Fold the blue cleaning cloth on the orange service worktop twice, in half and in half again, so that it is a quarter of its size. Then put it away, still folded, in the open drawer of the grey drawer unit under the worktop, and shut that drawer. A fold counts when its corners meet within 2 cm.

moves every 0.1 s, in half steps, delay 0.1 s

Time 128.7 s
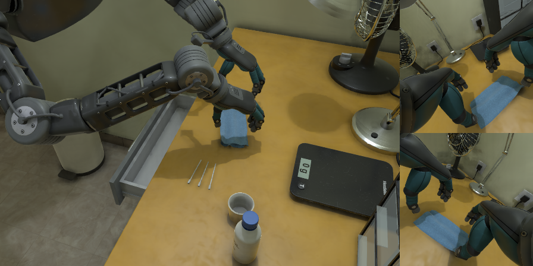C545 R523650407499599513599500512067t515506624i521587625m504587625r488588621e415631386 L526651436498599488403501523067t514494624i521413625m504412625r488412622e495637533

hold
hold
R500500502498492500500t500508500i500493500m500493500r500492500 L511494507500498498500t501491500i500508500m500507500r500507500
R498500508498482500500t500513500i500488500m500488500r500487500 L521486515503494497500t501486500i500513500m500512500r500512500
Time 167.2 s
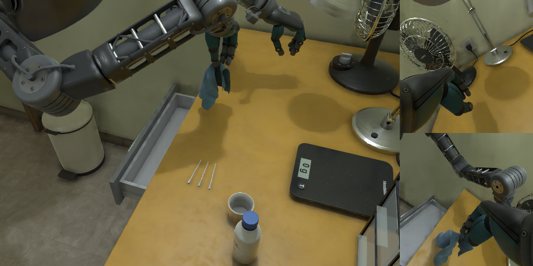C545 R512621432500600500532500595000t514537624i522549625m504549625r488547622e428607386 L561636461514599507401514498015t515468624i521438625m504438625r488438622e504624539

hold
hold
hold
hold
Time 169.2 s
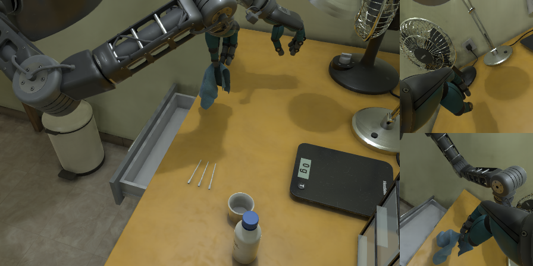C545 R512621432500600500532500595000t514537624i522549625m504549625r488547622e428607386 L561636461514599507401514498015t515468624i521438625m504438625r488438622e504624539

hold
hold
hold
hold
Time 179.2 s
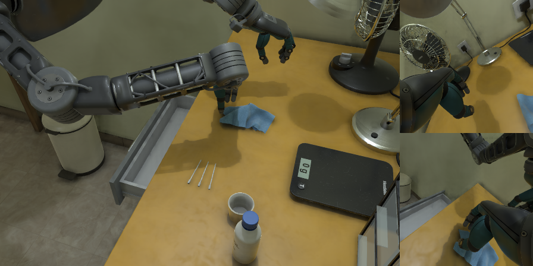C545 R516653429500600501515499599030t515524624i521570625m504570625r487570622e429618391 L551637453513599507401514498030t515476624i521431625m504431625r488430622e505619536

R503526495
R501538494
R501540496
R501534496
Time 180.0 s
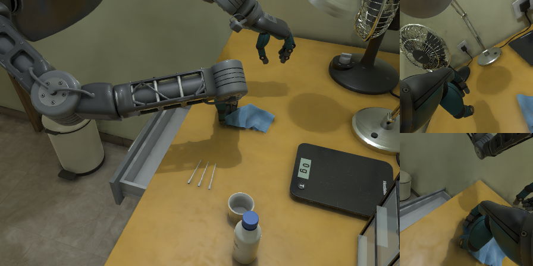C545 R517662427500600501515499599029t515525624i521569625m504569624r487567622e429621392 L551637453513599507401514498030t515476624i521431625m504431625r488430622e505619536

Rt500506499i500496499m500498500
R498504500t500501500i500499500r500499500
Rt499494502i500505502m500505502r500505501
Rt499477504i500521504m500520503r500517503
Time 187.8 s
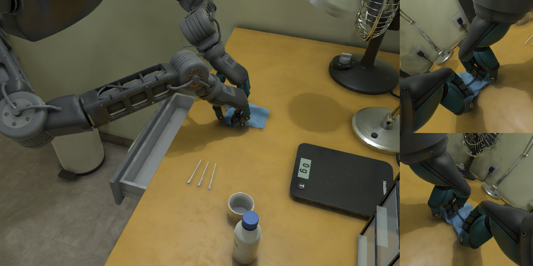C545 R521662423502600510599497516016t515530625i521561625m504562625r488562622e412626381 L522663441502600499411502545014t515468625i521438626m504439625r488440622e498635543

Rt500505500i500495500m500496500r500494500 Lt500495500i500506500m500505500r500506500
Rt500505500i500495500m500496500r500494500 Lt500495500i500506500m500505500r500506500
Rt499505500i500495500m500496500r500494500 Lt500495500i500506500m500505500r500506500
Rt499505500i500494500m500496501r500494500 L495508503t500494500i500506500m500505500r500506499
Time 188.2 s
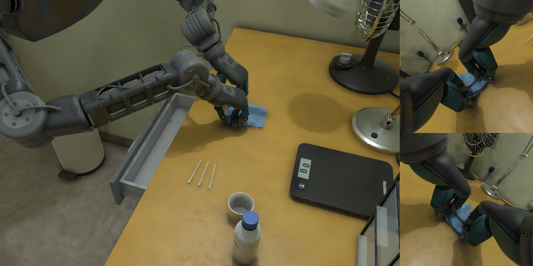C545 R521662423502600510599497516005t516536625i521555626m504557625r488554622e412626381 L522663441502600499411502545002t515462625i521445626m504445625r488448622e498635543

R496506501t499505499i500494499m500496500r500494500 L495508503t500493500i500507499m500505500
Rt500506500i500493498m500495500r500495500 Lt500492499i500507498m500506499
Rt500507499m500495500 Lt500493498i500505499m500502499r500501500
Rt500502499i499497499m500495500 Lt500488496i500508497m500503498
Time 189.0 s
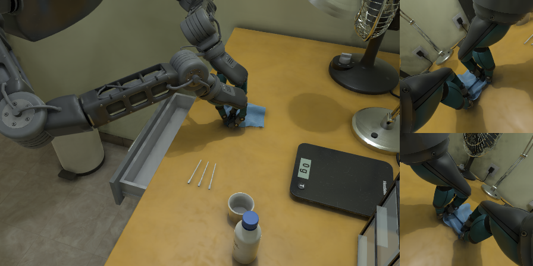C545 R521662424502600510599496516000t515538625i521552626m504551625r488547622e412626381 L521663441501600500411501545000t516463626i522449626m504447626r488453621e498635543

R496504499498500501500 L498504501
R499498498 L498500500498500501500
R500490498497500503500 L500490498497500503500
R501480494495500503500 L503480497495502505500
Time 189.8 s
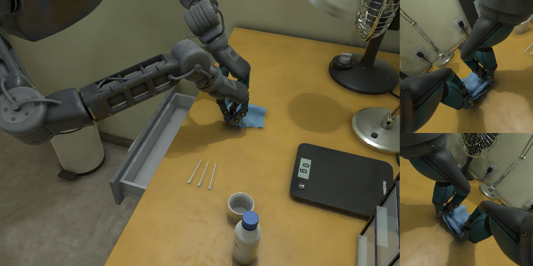C545 R521656421499600506599500515000t515539625i521552626m503551625r488547622e414622380 L522657440498600495411500546000t516463626i522449626m504447626r488453621e499633542

R495450476500506500500 L504450493500504500500
R495448476500506500500 L502448492500504500500
R491448477500506500500 L500448492500506500500
R491446477500508500500 L500446490500506500500
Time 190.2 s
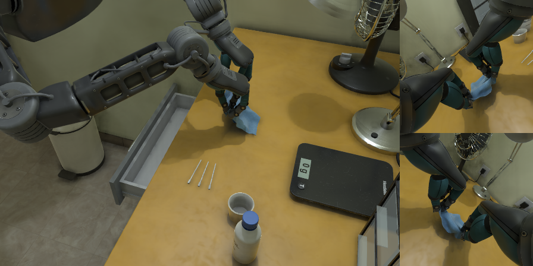C545 R520645416499600505599500510000t515539625i521552626m503551625r488547622e414618378 L523646438497600495412500548000t516463626i522449626m504447626r488453621e502629540

R491446479500508500500 L502448492500506500500
R492448482500508500500 L501448494500506500500
R493448486500506500500 L501450496
R493452488500506502500 L499450498
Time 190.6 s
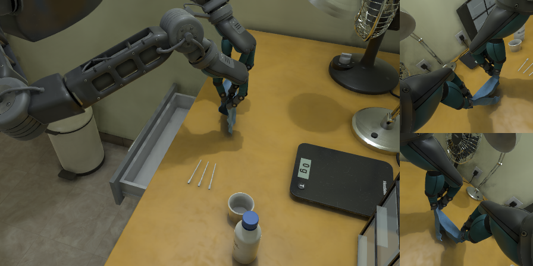C545 R518634412500600505600500504000t515539625i521552626m503552625r488547622e413613376 L523635437497600495415500552000t515461626i522449626m504449626r488453621e503624537

R494454492 L497454497
R495458495500502500500 L498458500
R497468497 L500468500
R497478497 L500478502e505482497
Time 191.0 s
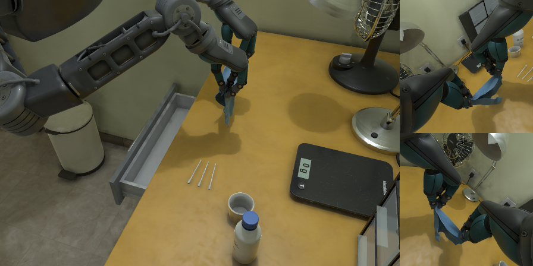C545 R517625411500600506600500502000t515539625i521552626m503552625r488547622e414610375 L522626436497600495415500552000t515461626i522448626m504449625r488453621e504620533

R499490498 L500490502
hold
R500502498
hold
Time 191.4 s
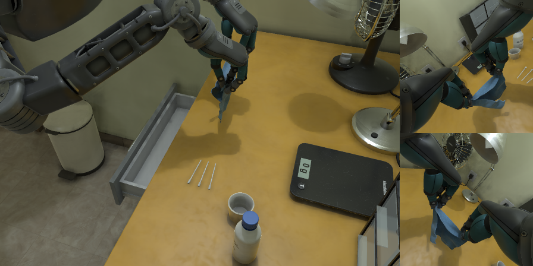C545 R516623411500600506600500502000t515539625i521552626m503552625r488547622e414608375 L522624436497600495415500552000t515461626i522448626m504449625r488453621e505617533

hold
hold
hold
hold
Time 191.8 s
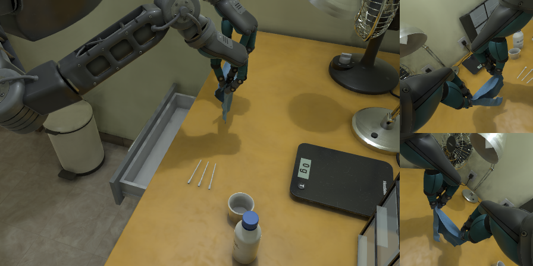C545 R516623411500600506600500502000t515539625i521552626m503552625r488547622e414608375 L522624436497600495415500552000t515461626i522448626m504449625r488453621e505617533

hold
hold
hold
hold
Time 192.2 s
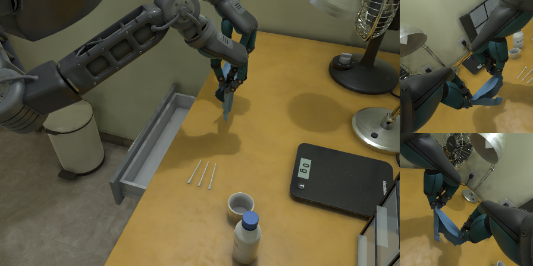C545 R516623411500600506600500502000t515539625i521552626m503552625r488547622e414608375 L522624436497600495415500552000t515461626i522448626m504449625r488453621e505617533

hold
hold
hold
hold
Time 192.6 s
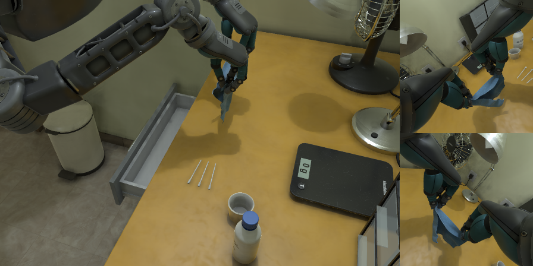C545 R516623411500600506600500502000t515539625i521552626m503552625r488547622e414608375 L522624436497600495415500552000t515461626i522448626m504449625r488453621e505617533

hold
hold
hold
hold
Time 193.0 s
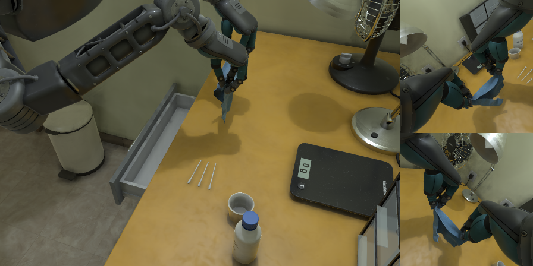C545 R516623411500600506600500502000t515539625i521552626m503552625r488547622e414608375 L522624436497600495415500552000t515461626i522448626m504449625r488453621e505617533

hold
hold
hold
hold
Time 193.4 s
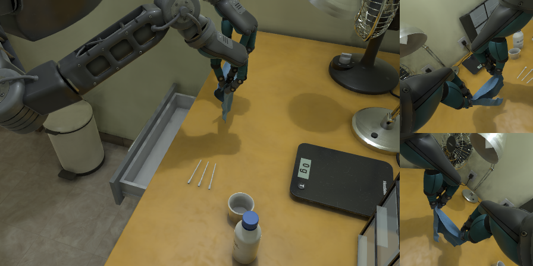C545 R516623411500600506600500502000t515539625i521552626m503552625r488547622e414608375 L522624436497600495415500552000t515461626i522448626m504449625r488453621e505617533

R499502496 L498502501500504500500
R499504496498496500500 L496504499500508500500
R499506494498490500500 L492506498502512499500
R499506494498486500500 L490506498502514499500
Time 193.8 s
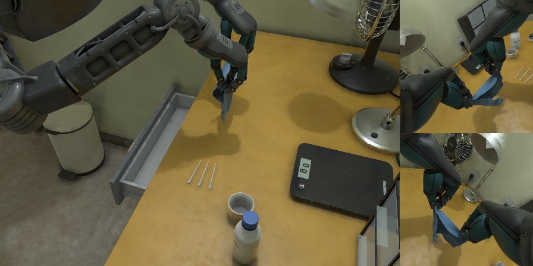C545 R516623411500600505600500505000t515539625i521552626m503552625r488547622e414608375 L521624436497600496417500556000t515461626i522448626m504449625r488453621e505618533

R500506492498484500500 L486506497502518499500
R500508492498482500500 L486508497502520499500
R500508492498482500500 L486508497502522499500
R498508491498482500500 L486508497500522500500
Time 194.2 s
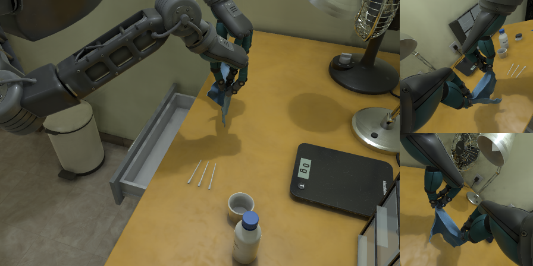C545 R516624410500600504599500516000t515539625i521552626m503552625r488547622e413609374 L519625435498600497425500566000t515461626i522448626m504449625r488453621e505618534

R498508491498482500500 L486508497500520500500
R500510492498482500500 L484510496502520499500
R500508492500482500500 L484510496502520499500
R500506492498484500500e499496498 L486508497502518499500
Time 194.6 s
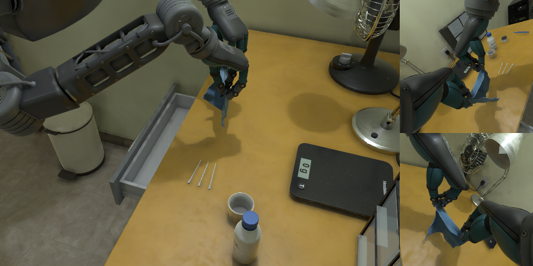C545 R516625408500600502596500528000t515539625i521552626m503552625r488547622e413609374 L516626434498600498435500576000t515460625i522447626m504449625r488453621e505619535

R500506492498488500500 L490506498500514500500
R499504494498492500500 L494504501500510500500
L498504501
R501502496
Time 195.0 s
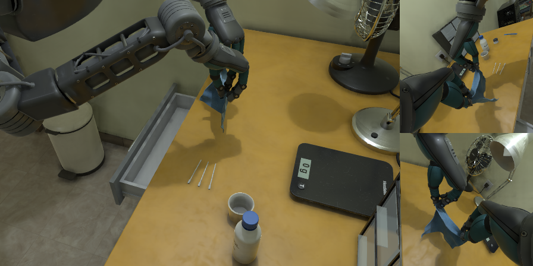C545 R516626408500600502593500536000t515539625i521553626m503552625r488547622e413609374 L514627433499600499442500582000t516459625i522447627m504449625r488453621e505620535

hold
hold
hold
hold
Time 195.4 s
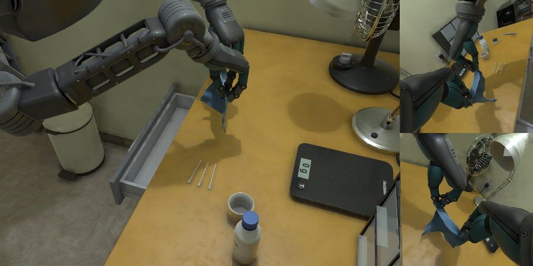C545 R516626408500600502593500536000t515539625i521553626m503552625r488547622e413609374 L514627433499600499442500582000t516459625i522447627m504449625r488453621e505620535

hold
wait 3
R503508495 L504506501
R508514494 L509514498500502500500
R515524489500502502500 L515524495
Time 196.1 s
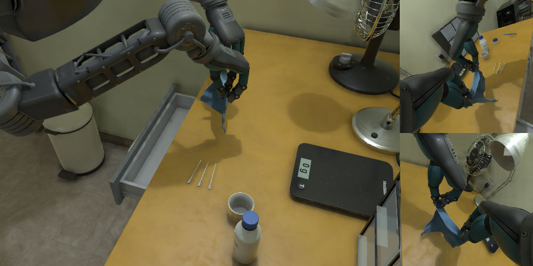C545 R516627407500600502593500536000t515539625i521553626m503552625r488547622e413609374 L514628433499600499442500582000t516459625i522447627m504449625r488453621e505620535

R520530486 L523532491502504500500
R526536484500504500500 L529536488502504500500
R531538481499506498500 L534536485500504500500
R534538479498506500500 L538538486500506500500
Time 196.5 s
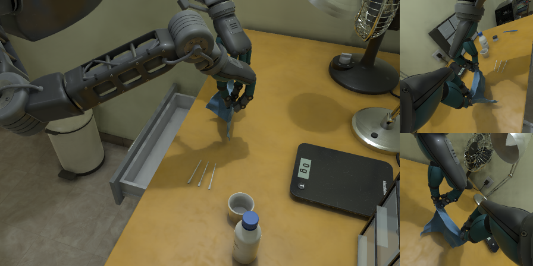C545 R520632405499600502594500534000t515539625i521553626m503552625r488547622e414611376 L519634430498600499444500583000t516459625i522447627m504449625r488453621e504621535

R536538480500506500500 L542538487500506500500
R538536480 L544538486
R538536480498504500500 L544536486
R539534483498506500500 L544534488500496498500
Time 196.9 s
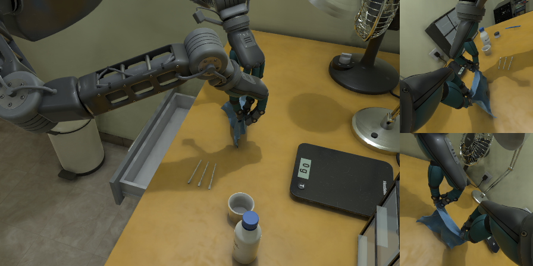C545 R528640402499600503595500531000t515539625i521553626m503552625r488547622e418612379 L527641427498600499447500585000t516459625i522447627m504449625r488453621e503623534

R541534485 L543534492500492498500
R540532487498504500500 L543532494500490500500
R536530488498504500500 L541530493500490500500
R527524490 L534522496500492500500
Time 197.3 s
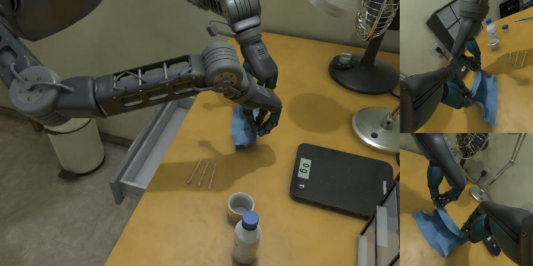C545 R536646399499600502596501527000t515539625i521553626m503552625r488547622e424613384 L536647425498600499442500582000t516459625i522447627m504449625r488453621e502623531

R518516492499502498500 L523516497500494498500
R510508494 L512510501
hold
L501504502
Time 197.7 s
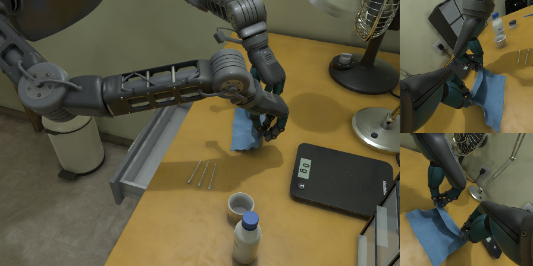C545 R539648398500600502597500526000t515539625i521553626m503552625r488547622e428613387 L540649424499600499440500580000t516459625i522447627m504449625r488453621e502623529

hold
R501504496
R503506497500502500500 L505506503
R503510497502504500500 L510508502500500502500
R505514497502506500500 L518514500500498502500
R507518497501508502500 L525518500
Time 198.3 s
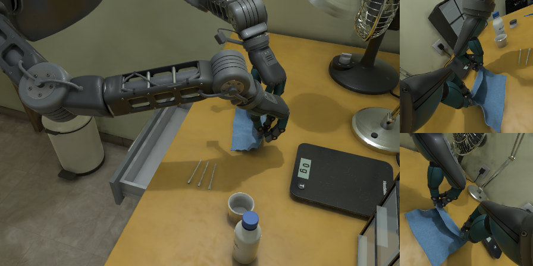C545 R540649398500600502597500525000t515539625i521553626m503552625r488547622e428613388 L541650424498600498440500580000t516459625i522447627m504449625r488453621e502623529

R509522496500508502500 L529522499500496502500e501494496
R511524496500510500500 L529524501500494502500
R511524498500510500500 L527524500500492500500
R509522498500510500500 L522524501500490500500
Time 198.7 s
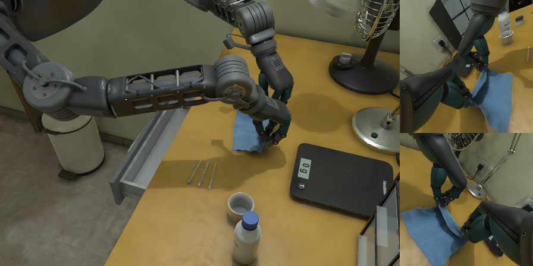C545 R541653398499600504598500519000t515539625i521553626m503552625r488547622e429614389 L546654423497600498438500578000t516459625i522447626m504449626r488453621e502622527

R507518497500508500500 L518518502500492500500
R504514499 L512512503
R502508499498502500500 L508508502500498498500
hold
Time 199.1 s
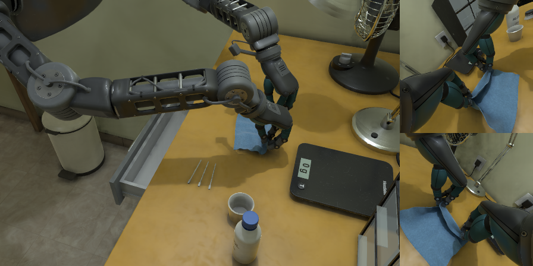C545 R543656398499600504599500514000t515539625i521553626m503552625r488547622e430615391 L549657423497600497434500575000t516459625i522447626m504449626r488453621e501622526

L501504502
hold
hold
Rt501507497i500498499m501502500r499506500 Lt500494497i498505498m500498499r499494501
Rt500493499i500509500m501512500r499515501 Lt500508499i499492500m500489500r499486501
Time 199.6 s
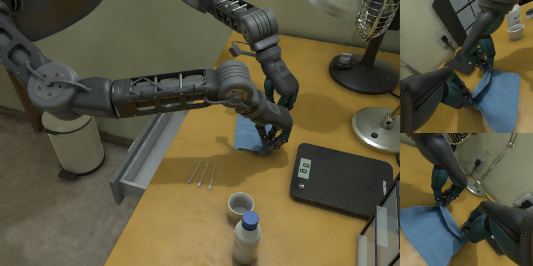C545 R543656398499600504599500514000t515539625i521553626m503552625r488547622e430615391 L549657423498600497434500575000t516459625i522447626m504449626r488453621e501623526

Rt500484499i500515499m501514500r500523500 Lt500517499i499486499m500481500r500475502
R499502498t499482500i500518499m500516500r500519500 Lt500519500i499483500r500483500
Rt500488500i500513499r501510499 Lt500513500i500487499m500490500r501490499
Rr500504499 Lt500505500i500494500
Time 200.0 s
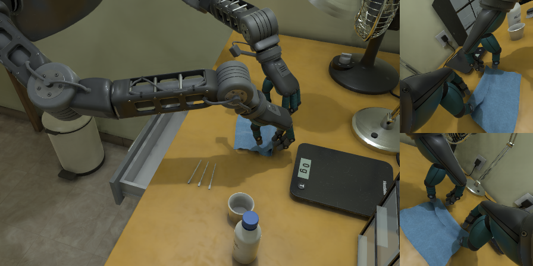C545 R543656398499600503599500513029t515524624i521569626m504568625r487570622e430615391 L550658423498600498434500575029t515476624i521432626m504431625r487430623e501623526

Rt500499500i500501500 Lr500498499
Rr500501500
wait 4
R502498500 L502496499
R504494499 L504494499
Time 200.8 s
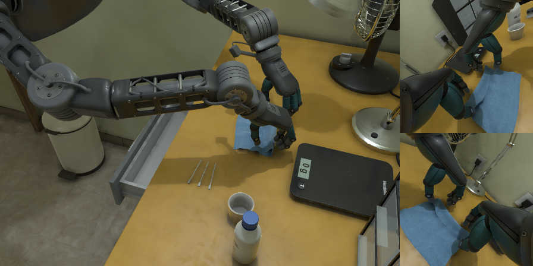C545 R543656398499600503599500514034t515522624i521571626m504571625r487572622e430615391 L550658423498600498434500575034t515478624i521429626m504429625r487428621e501623526

R509486498 L508488500500498500500
R511482498 L510482500500496500500
R509478498 L508476500500490500500
R505476497 L505474503500484502500
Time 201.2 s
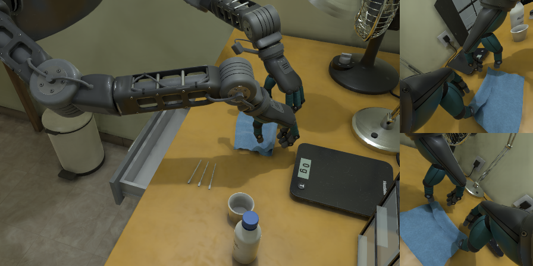C545 R545654398499600503599500514034t515522624i521571626m504571625r487572622e431613392 L551655423498600498432500573034t515478624i521429626m504429625r487428621e501621525

R499472494e500480492 L501472506498476501500
R495470495 L498472510498470501500
R489476495502502500500 L489476510498470501500
R485482501504504501500 L480482508498472501500
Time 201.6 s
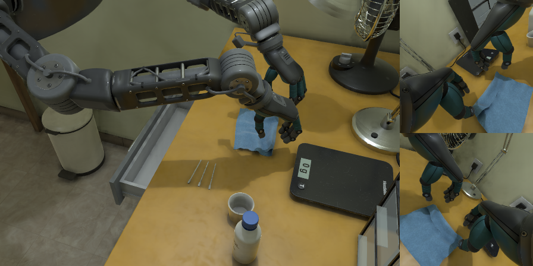C545 R544647397499600504599500513034t515522624i521571626m504571625r487572622e431610390 L551648424497600495419500558034t515478624i521429626m504429625r487428621e502620525

R479492503504506501500 L469492509500472502500
R474498506504506499500 L463500508500474502500
R472504506504506499500 L461504507498478501500
R474504506506506501500 L464504506498480501500
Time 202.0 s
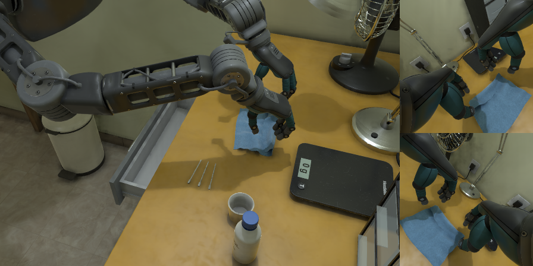C545 R540646397500600506600499509034t515522624i521571626m504571625r487572622e428611387 L545648426497600493410500544034t515478624i521429626m504429625r487428621e501622526

R480502506 L472504506498484501500
R487502503502502500500 L481500504500490502500
R494502501502502500500 L491500502500496500500
hold
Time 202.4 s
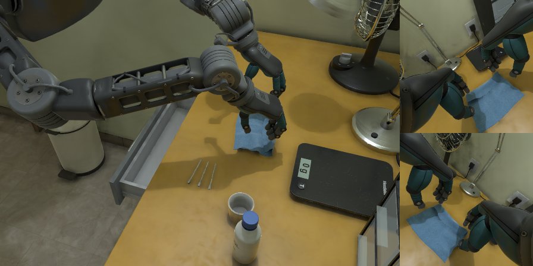C545 R536647398500600508600500507034t515522624i521571626m504571625r487572622e423613384 L540648427497600492406500535034t515478624i521429626m504429625r487428621e500625527

hold
hold
R500502502499500496500t500498500i500502500m500502500r500502500 L500502500499500496500t500502500i500498500m500498500r500498500
R498502501498502489500 L500504502498500491500
R495506503498504483500 L497506505495500485500t500501500
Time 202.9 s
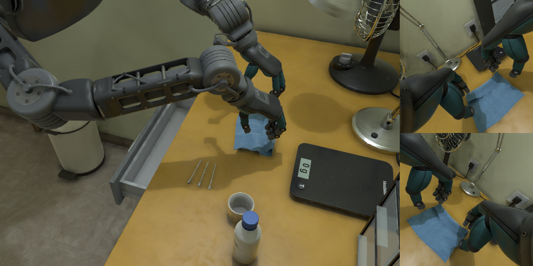C545 R536647399501600509600498506036t515521624i521572626m504572625r487573622e422615383 L540648427499600491406503534036t515479624i521428626m504428625r487427621e500626527

R492508506499506477500 L496508507493500478500e503512530
R492510508499506471500 L496510509492500471500
R492510508499506469500 L496510509493500470500
R492512508499506469500 L496510507492500471500
